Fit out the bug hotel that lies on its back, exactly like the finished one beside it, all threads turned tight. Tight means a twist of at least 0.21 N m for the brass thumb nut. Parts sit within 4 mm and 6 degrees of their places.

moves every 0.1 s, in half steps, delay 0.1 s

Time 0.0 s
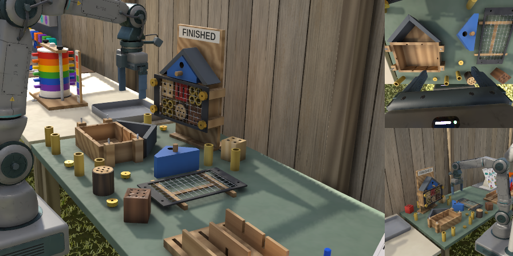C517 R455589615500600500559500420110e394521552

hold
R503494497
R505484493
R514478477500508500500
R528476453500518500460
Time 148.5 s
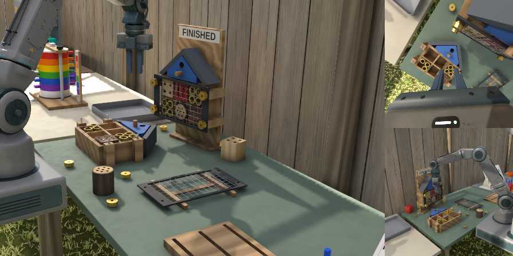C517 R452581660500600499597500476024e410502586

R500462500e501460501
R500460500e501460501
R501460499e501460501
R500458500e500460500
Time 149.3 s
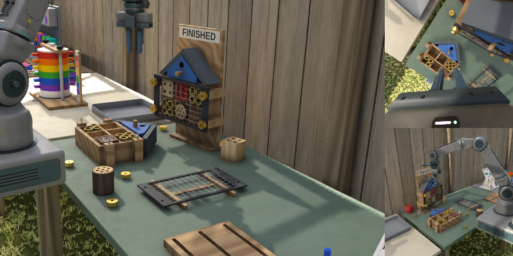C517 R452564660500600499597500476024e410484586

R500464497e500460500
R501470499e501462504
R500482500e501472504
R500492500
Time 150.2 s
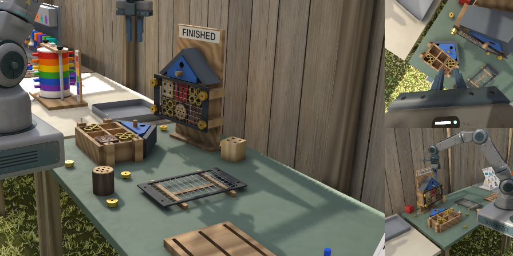C517 R452555660500600499597500476024e410474587

B490500498
B476500494
B462500490
B451501487
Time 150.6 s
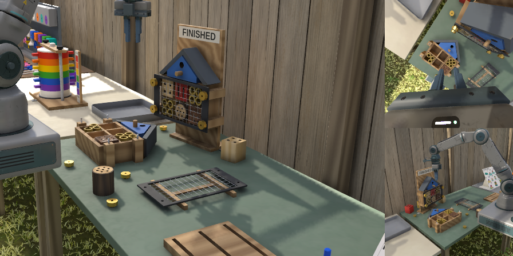C517 R450556657500600499597500476024e407474584

B443501486
B439501485
B438501486
B440501486
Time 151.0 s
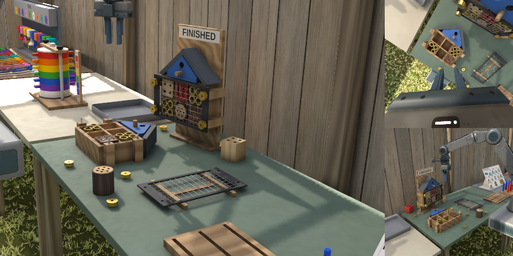C517 R436555640500600499596500472024e390474569

B446501488
B456500490
B468500493
B481500495
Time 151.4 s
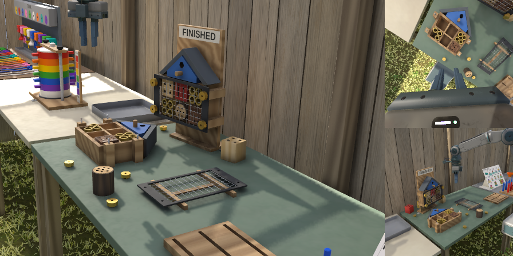C517 R420555624500600500595500468024e373474554

B493500500
B500500515
B502500535
R497498503 B501500552
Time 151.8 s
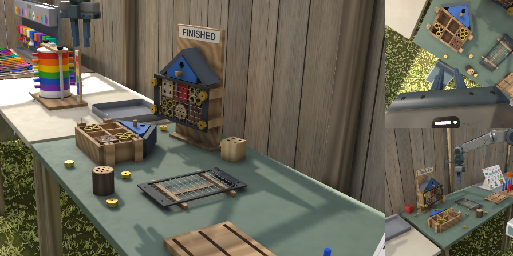C517 R416555622500600500595500469024e368474552

R494498503500498500500 B500500559
R497500500 B499500554
B499500541
B500500522
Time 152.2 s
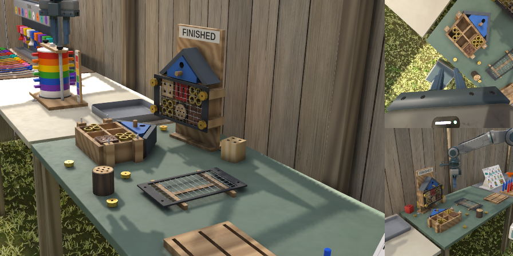C517 R395555635500600499599500485024e360474559

B503500506
R504500499 B509500497
B519500496
B529500496
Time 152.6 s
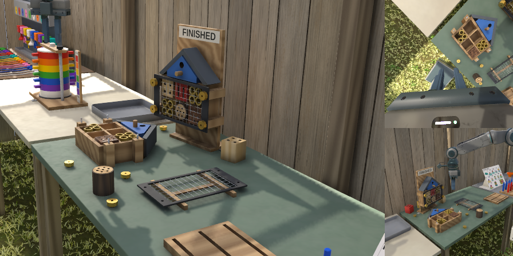C517 R391555639500600500599500489024e359474561

B538500497
B545500496
R503500500 B552500496
B558500496
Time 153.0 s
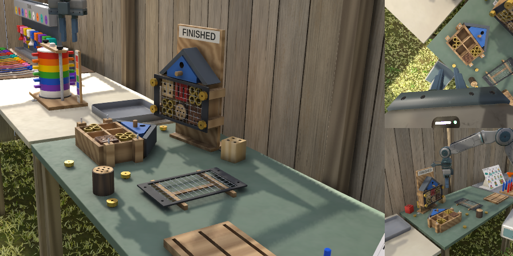C517 R404555648500600500599500488024e370474571

B564500496
B567500496
B569500495
B570500495
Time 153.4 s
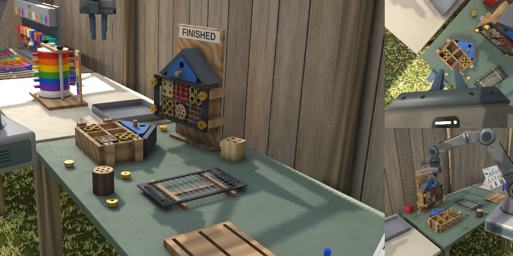C517 R425555666500600500599500487024e391474588

B569500495
R500500500 B567500495
B564500495
B560500496
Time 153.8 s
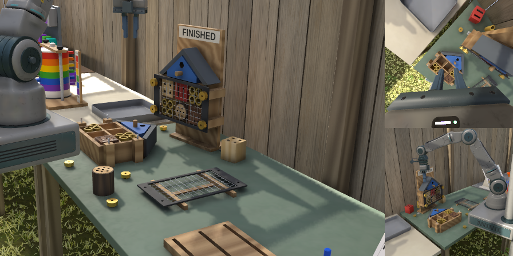C517 R449555685500600499599500486024e414474608

B555500496
B548500497
B540500497
B531500498
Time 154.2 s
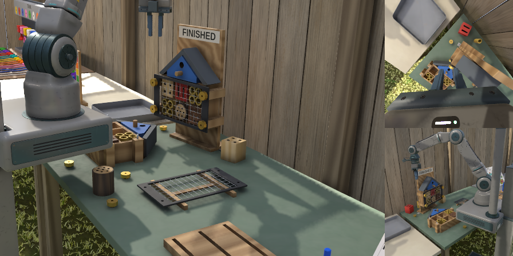C517 R469555700499600499599500484024e432474623

B522500498
B512500499
hold
hold
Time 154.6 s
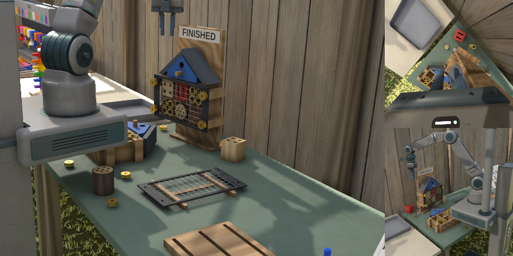C517 R478555706499600499599500484024e440474629

hold
hold
hold
hold
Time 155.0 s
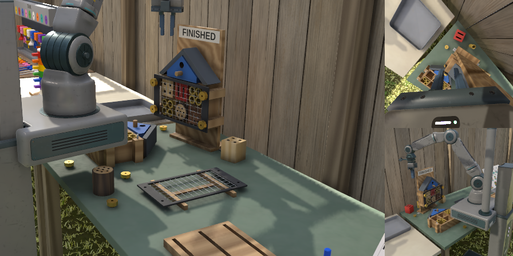C517 R477555706500600499599500484024e440474629

R500488500 B500500500
R500474500
R499450499
R499432499
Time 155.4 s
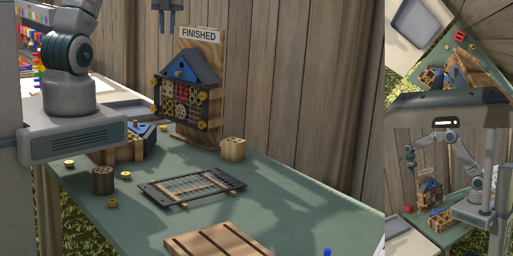C517 R477553706500600499599500484024e440474629

R499432496
R498444486499504501500
R494460460496514501500
R491474430491526502540
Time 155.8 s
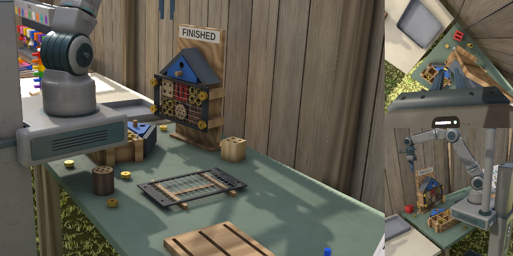C517 R477539704499600499599501483024e439472626

R492488399484544506540
R500500381478560509540
R515512376478566512515
R526520380479570516500
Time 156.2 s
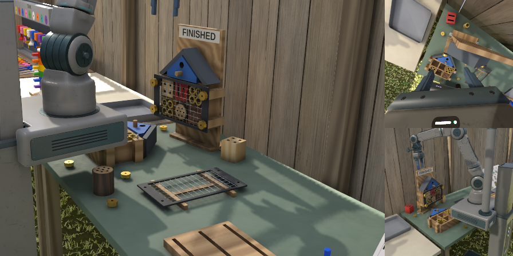C517 R476536685494599490589500454073e435466616

R537528389479570519500
R545532397482570522500
R553538406486570523500
R561542415489570524500
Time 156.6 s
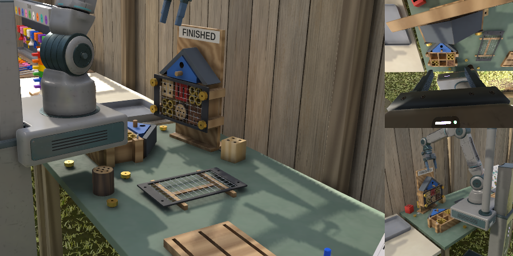C517 R483542661474595484554501416078e438465610

R570546426492570524500
R580552436495568524500
R586560446499566525500
R590568456502566523500
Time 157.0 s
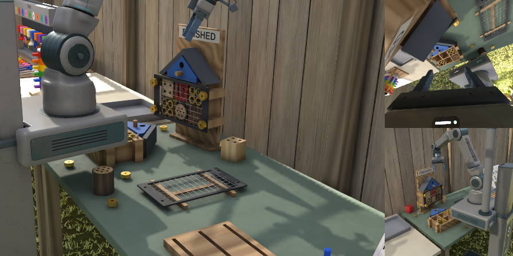C517 R497551645452588498504500400078e451469611

R591576469505560520500
R589582479506554519500
R586592487508548515500
R578602494508542512500
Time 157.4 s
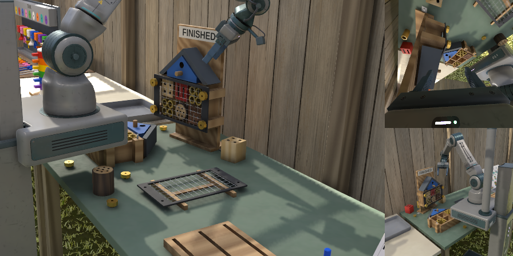C517 R516567637443578525460500408078e472482612

R566610502507532507500
R555616507505526506500e569586505
R543620509504518504500
R532620509504512502500
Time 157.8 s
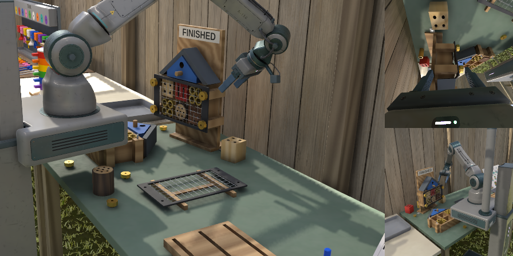C517 R531590637445572543438499422078e490500611

R522612507
R514600506501502499500
R507582505
R503564500
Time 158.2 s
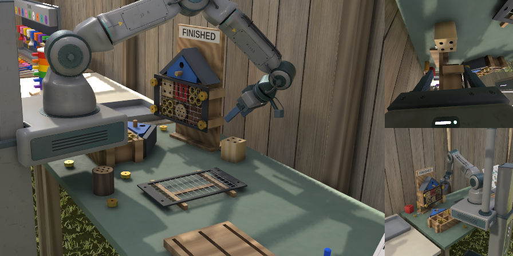C517 R537614638447570547433500426078e500518611

R500542500
R499526501
R500512503
hold
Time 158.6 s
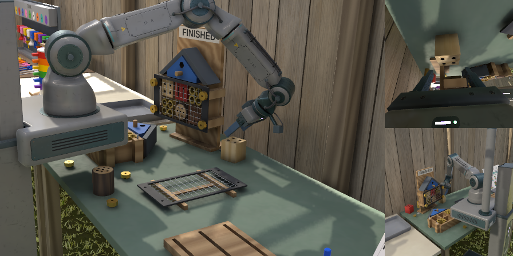C517 R537624638447570548433500426078e503525611

hold
hold
hold
R496506501
R493514504
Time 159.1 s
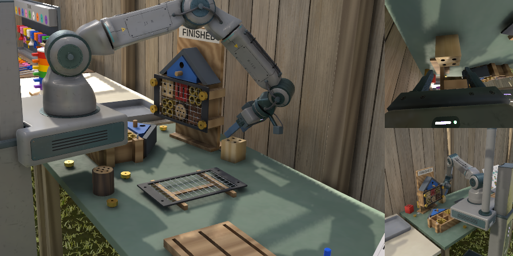C517 R537625638447570548433500426078e503525611

R493524504
R496530501
R497526500
R500516500499500499500
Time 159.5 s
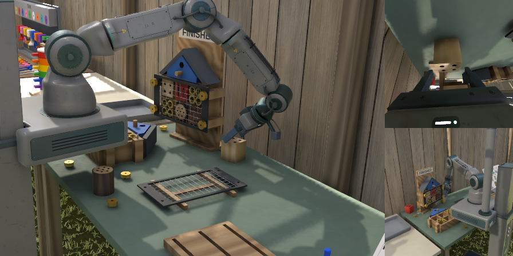C517 R536630639447570548433500426078e503528612

R500508500
hold
hold
R500500500500500500473
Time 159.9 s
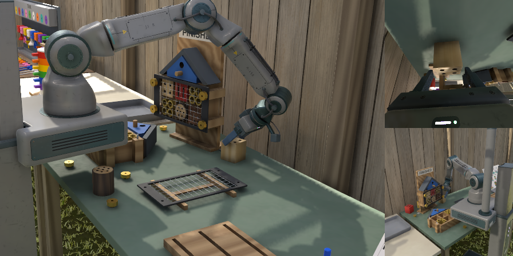C517 R536632639448571547433500426078e504529612

hold
hold
hold
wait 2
R500490500
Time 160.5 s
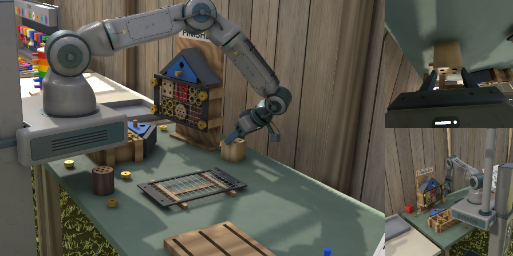C517 R536632639448571547433500426059e504529612

R500474500
R497450497e487466509
R493430493e481448503
R484410482500496500500e473428494
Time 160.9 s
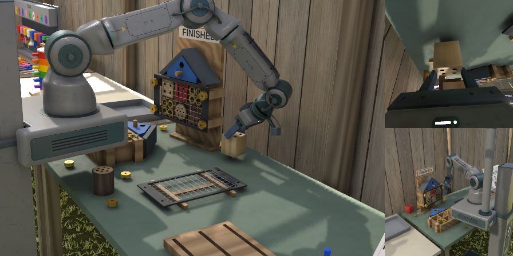C517 R536625639448571547433500426059e502525613

R471396465499490501500
R452398449500478503500
R435408440501468501500
R420424435501460501500
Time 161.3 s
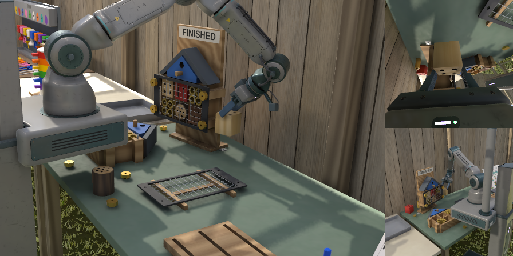C517 R528604630443571541442500419059e495508611

R407434430499452501500
R397446434499444501500
R393454438499436501500
R387464446499430501500
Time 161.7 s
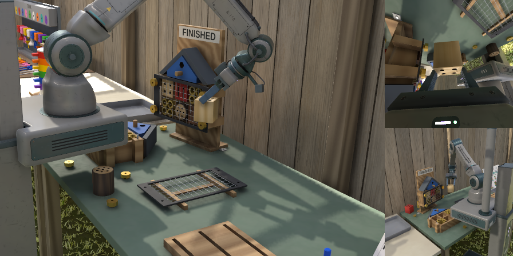C517 R508591616432571518474500403059e484492609

R385470456500428503500
R387476467500426503500
R391482477499426501500
R396488492500426500500
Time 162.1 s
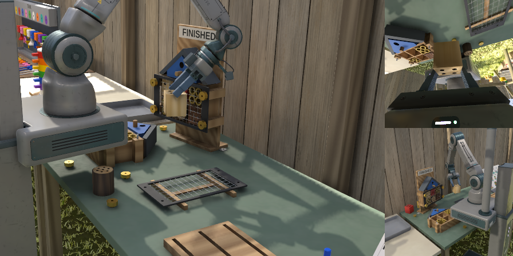C517 R484585608432571481526500403059e468479611

R399490505500426500500
R406494518499426501500
R411496529499428501500
R414500542500428500500
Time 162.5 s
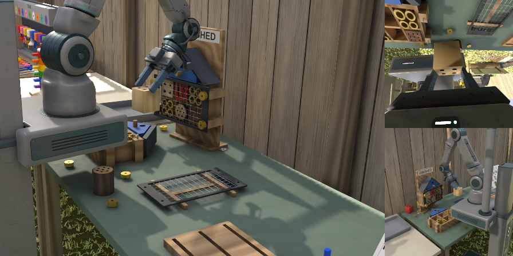C517 R462583609452571448573499431059e450470614

R419502554501428501500
R424506568501428501500
R429510580500430500500
R434514592500432500500
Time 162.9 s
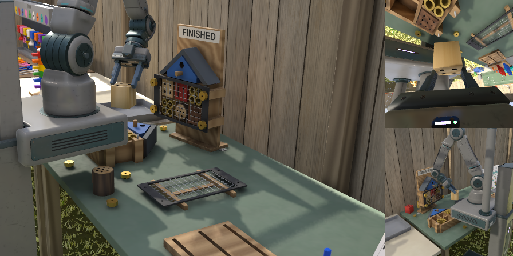C517 R446584622486571431598499479059e436468619

R443518600500434503500
R453526610501438501500e458536573
R462532613500444500500
R469540609500450500500
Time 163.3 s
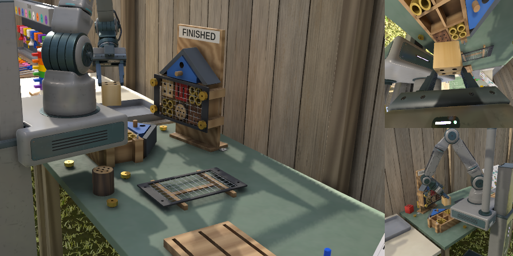C517 R434589644519571432596500527059e427473632

R479550602500460500500
R492560580500474500500
R497564556501486501500
R501562528503494500500
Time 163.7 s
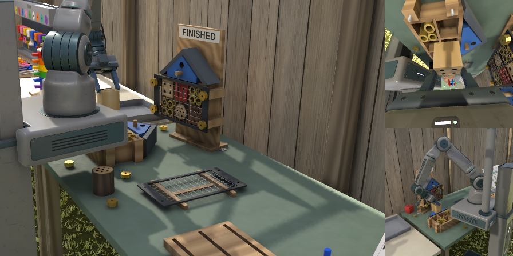C517 R430600663536570439586500551059e422485649

R502554509
R503540500
R501524499
R501510499
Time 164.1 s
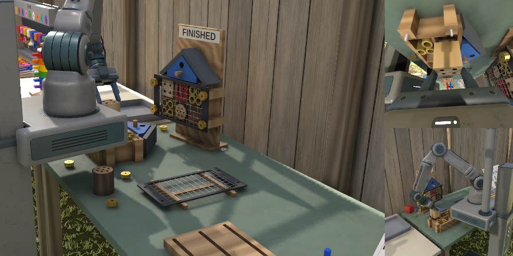C517 R430610666537571440585500552059e421493656

hold
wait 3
R501500499
R501502499
R502504496
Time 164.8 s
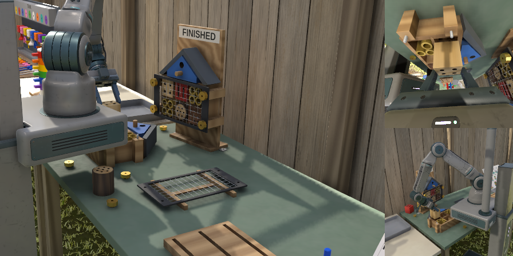C517 R430611666537571440586499552059e421494657

R502506496
R502508496
R502508496
R501508499
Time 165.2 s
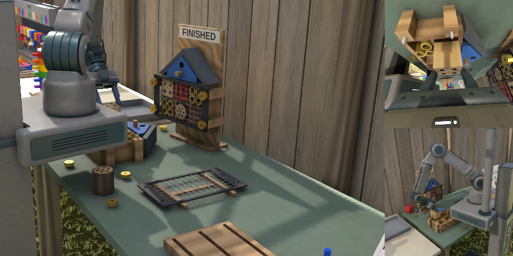C517 R431613665537571440586499552059e421495658

R501506499
R500506500
R500508500
R500510500
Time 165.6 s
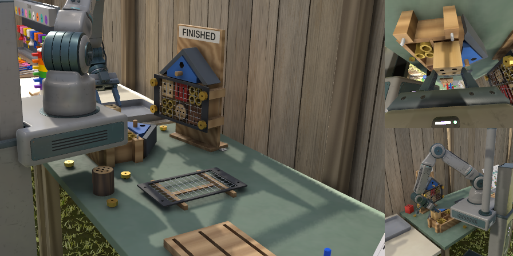C517 R431614665537571440586500552059e421496658

R500510500
R500508500
hold
hold
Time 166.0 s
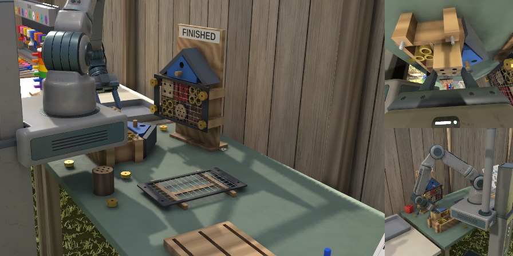C517 R431616665537571440586500552059e421497660

hold
R500504500
R500512500
R500522500
R500530500
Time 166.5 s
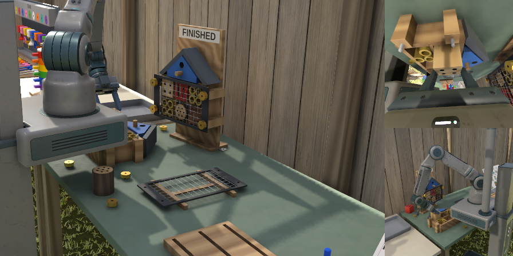C517 R431618665537571440586500552059e421498660

R500536497
R500538500501498501500
R500532500
R500524500
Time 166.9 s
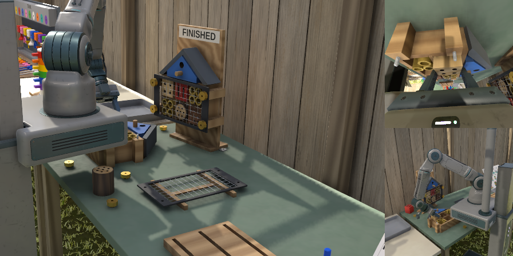C517 R431626665537571440585500552059e421504664

R500516500
R500510500
hold
hold
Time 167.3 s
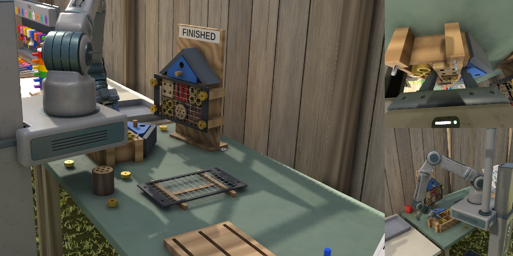C517 R431629665537572441585500552059e421507666

hold
R501500499500500500510
R501500499500500500504
hold
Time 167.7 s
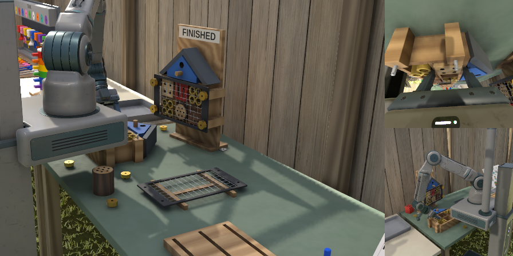C517 R431629664537572441585500553068e421507666

hold
R500494500
R500484500
R500468500
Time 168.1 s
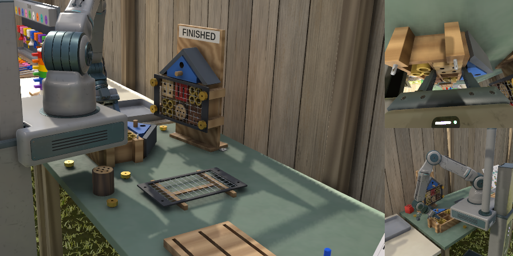C517 R431628665537572441585500552063e421507666

R500450500
R501442507
R506448519
R515462540503496503500
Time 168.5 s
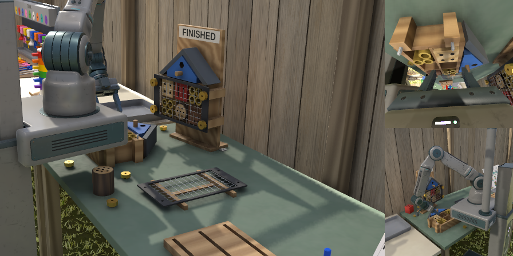C517 R431618666537572441585500553063e421500661

R531474564504492504500
R546484580507490505515
R558492585508490506500
R564498585510488505500
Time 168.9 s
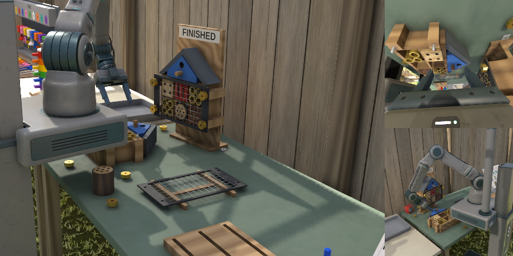C517 R438613680538575446582500557078e424498660

R569502583510488505500
R574504579510488508500
R577506576510488508500
R581506572510488508500
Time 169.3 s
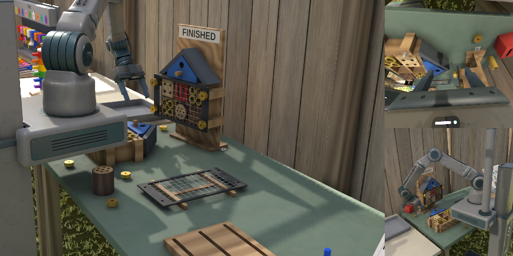C517 R454613697538580454577500564078e432503662

R583508568508488506500
R585510564508486506500
R586512560510486508500
R591512556510488508500
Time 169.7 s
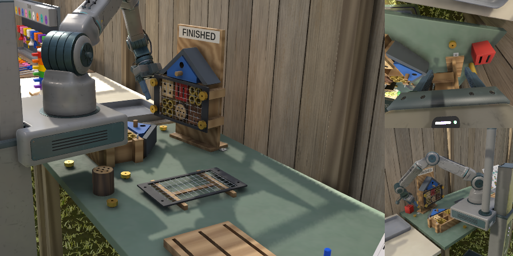C517 R471615712537585462571501571078e441511665

R594514550510488508500
R591518541508488506500
R586520533507490507500
R572524523505492506500
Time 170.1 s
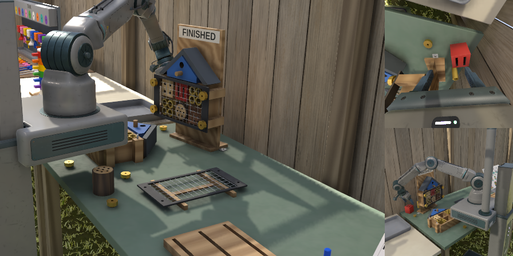C517 R491618722535589470565500576078e451521665

R555528513504494504500
R534526507504496502500
R517520504503498500500
R506514500
